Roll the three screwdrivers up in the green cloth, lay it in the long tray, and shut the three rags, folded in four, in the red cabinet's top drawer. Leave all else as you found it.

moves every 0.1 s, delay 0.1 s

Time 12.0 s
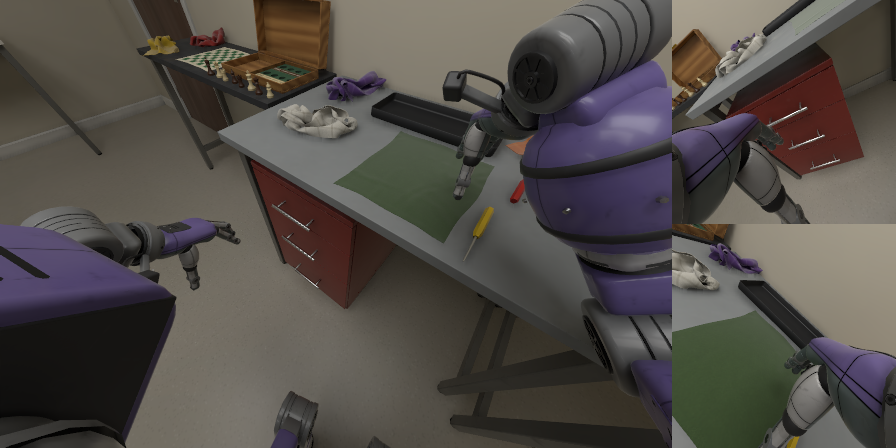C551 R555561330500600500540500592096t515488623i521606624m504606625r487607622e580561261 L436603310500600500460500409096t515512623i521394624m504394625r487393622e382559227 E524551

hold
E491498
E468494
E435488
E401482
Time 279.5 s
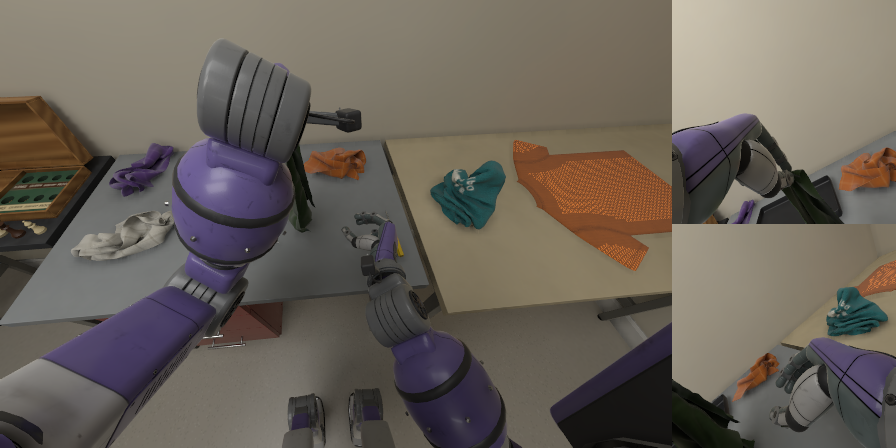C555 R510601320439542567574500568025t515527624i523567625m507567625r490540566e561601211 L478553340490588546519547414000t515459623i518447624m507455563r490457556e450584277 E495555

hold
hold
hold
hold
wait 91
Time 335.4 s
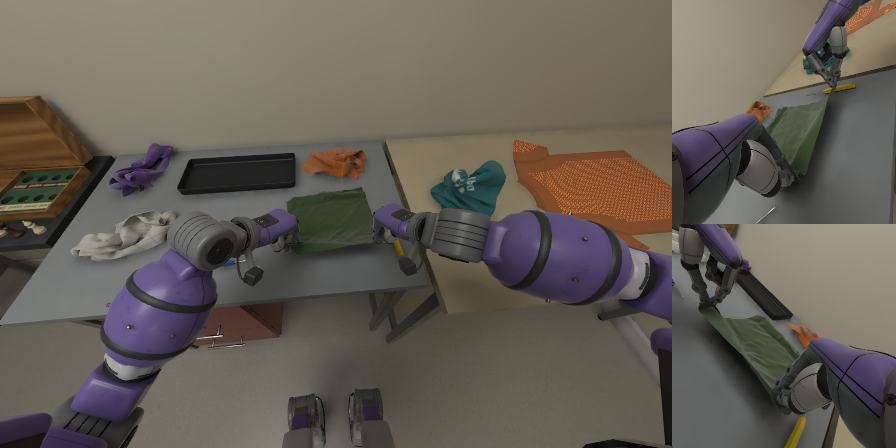C555 R526615319494599510451488586000t515548622i525550626m505536619r490543556e610561264 L473615315507599510443512419000t515458623i517446624m507455563r490457556e419597234 E495555

R502515477498500498500 L501514477497500502500
R502514476497500499500 L502513477497500502500
R502512477497500499500 L503512477497500501500
R501509481497500498500 L502509481498501501500
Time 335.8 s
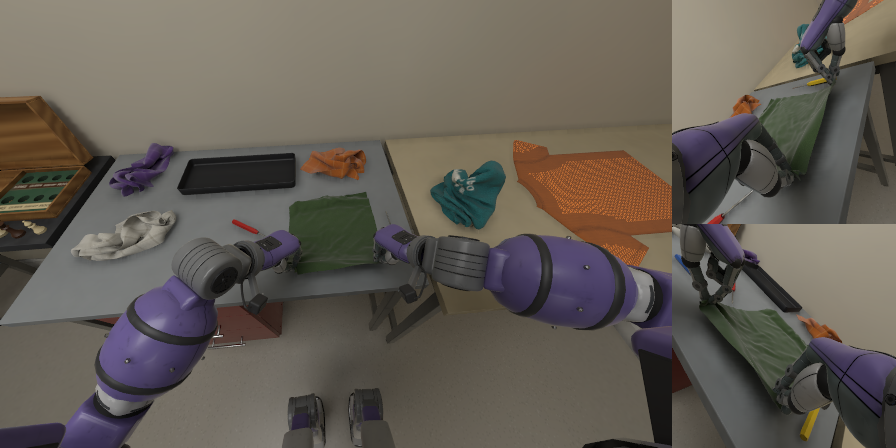C555 R527622309496600507451492587000t515548622i525550626m505536619r490543556e611562260 L474622305504600506443507419000t515458623i517446624m507455563r490457556e418598225 E495555

R501506486 L501506486498500501500
R500503492 L501503492499500501500
Lt503476489
hold
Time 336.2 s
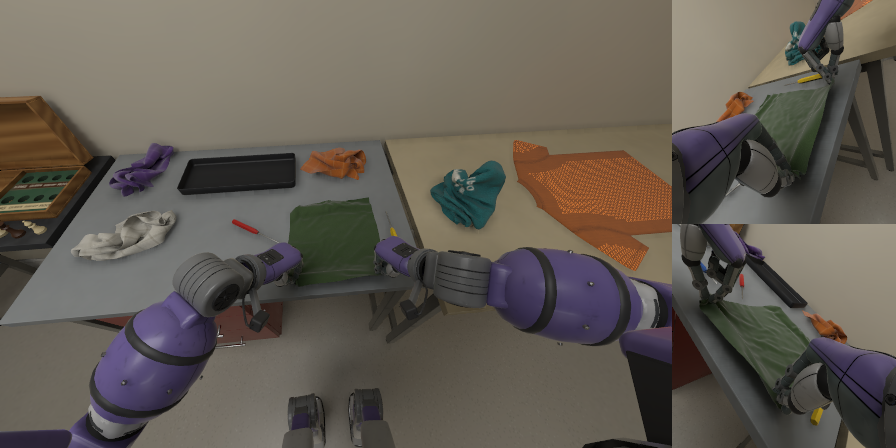C555 R527624303497600505451494587000t515548622i525550626m505536619r490543556e612563258 L475624299503600504442505419000t516458623i517446624m507455563r490457556e418597220 E495555

hold
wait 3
R500502501499500500500 L499503501
R500505502 L499506501499500501500
R500508502499500499500 L499509502498500501500
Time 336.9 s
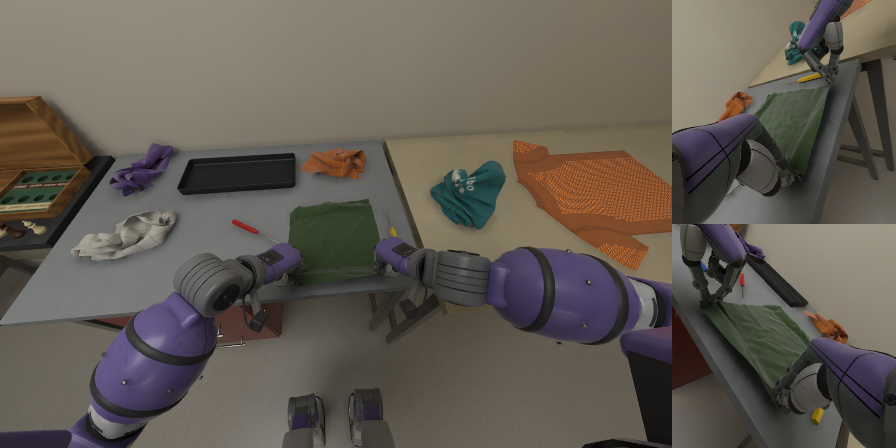C555 R527624304497600504451495587000t515548622i525550626m505536619r490543556e612563258 L474625300503600504442505419000t516458623i517446624m507455563r490457556e418597220 E495555

R501509502498500499500 L500510503498500501500
R501510502498500499500 L500510503498500501500
R500509503498500499500 L500510502
R500508502498500499500 L499509501499500501500
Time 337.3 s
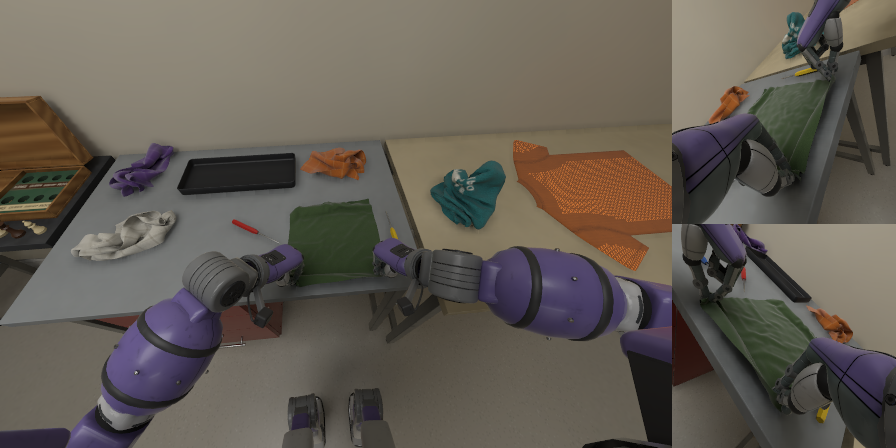C555 R527628304499600502451498587000t515549622i525550626m505536619r490543556e611564259 L474629301501600501442502419000t516458623i517446624m507455563r490457556e419598221 E495555

R500505502499500499500 L499507501499500501500
R501503501
hold
hold
